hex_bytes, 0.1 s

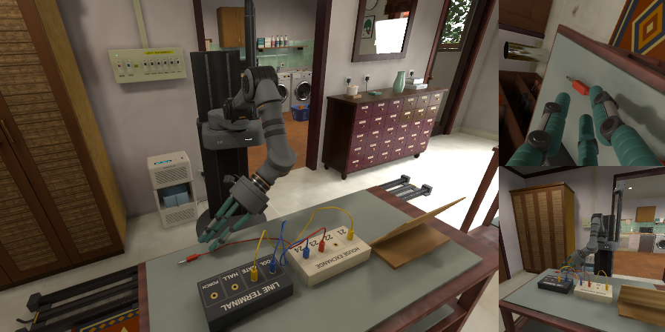R -132 466 493, -69 62 -37, -14 39 91, 27. Base. Camera 521, -2 44 90, 100 4 0

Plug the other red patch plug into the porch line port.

8147EF84D800800800C91800800800
